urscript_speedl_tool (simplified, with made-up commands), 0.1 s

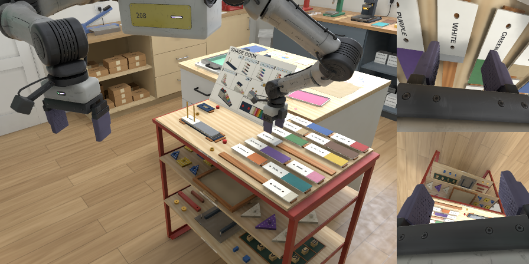R -243 319 569, 0 100 0, -94 0 34, 94. L 297 682 1190, 0 100 0, 79 0 61, 61. Base. Camera 757, -1 51 86, 100 3 0

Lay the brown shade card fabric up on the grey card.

right: speedl(in_tool([0.000, 0.000, 0.000, 0.00, 0.00, 0.00]), a=5)
right: rq_move(0)
left: speedl(in_tool([-0.203, 0.136, -0.005, 0.00, 0.00, 0.00]), a=5)
left: rq_move(90)
set_base([0.000, 0.000, 0.00])
